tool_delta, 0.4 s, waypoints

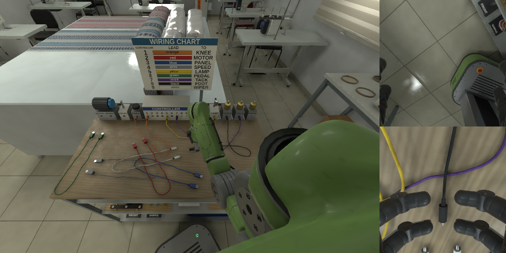R 39 678 440, 1 100 0, 31 0 -95, 24, tips 18 -20 131, 18 20 131, -18 20 131, -18 -19 131. L -564 690 -96, 0 100 0, 61 0 79, 126, tips 18 74 147, 18 -74 147, -18 -74 147, -18 74 147. Base. Head -30 50. Camera 715, 0 76 65, 100 0 0

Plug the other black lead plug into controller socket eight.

R503503537500499508501t500500500i500500500m500500500r500500500 L498501498500500500500
